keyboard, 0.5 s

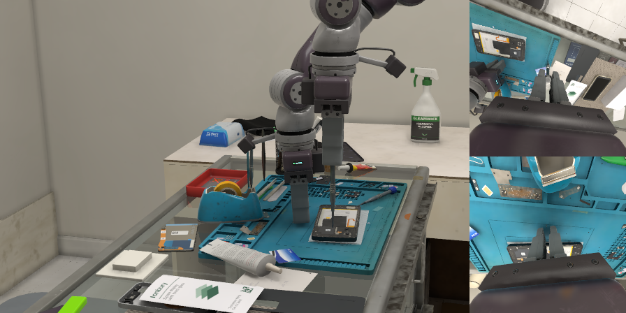R 102 466 1309, 6 100 0, 4 0 100, 12. L 136 309 1125, -2 100 1, -19 0 -98, 14. Base. Camera 486, -1 26 96, 100 3 0

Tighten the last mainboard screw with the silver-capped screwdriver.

R> f3 w1 q1 L> x14
